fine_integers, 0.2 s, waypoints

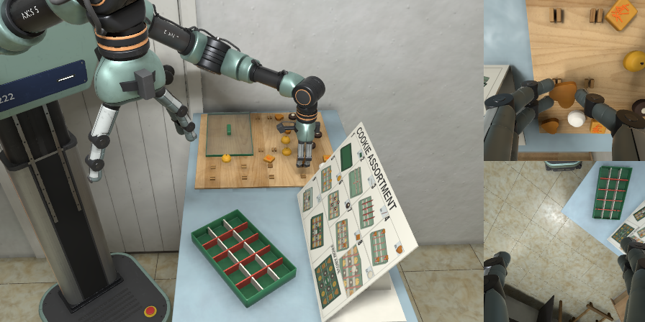R 623 -11 1379, 0 0 -100, 0 100 0, 126, tips 0 -75 146, 12 74 147, -12 74 147. L 428 595 922, 0 0 -100, -73 68 0, 24, tips 0 21 145, 12 -20 147, -12 -20 147. Base. Camera 1073 -225 1741, -58 52 -63, 67 75 0
62299,-1091,137863,-2,-31386,34,12610,0,-7490,14558,1151,7364,14674,-1152,7364,14674,42825,59468,92186,12585,-28778,-17,2390,0,2112,14534,1151,-1983,14685,-1152,-1993,14659,0,0,0

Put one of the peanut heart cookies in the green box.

62336,-1056,137854,0,-31386,16,12610,0,-7487,14560,1152,7360,14675,-1151,7360,14675,44947,54156,92215,14973,-27619,23,894,0,1682,14394,1151,-1684,14562,-1152,-1650,14579,-1,-5,4
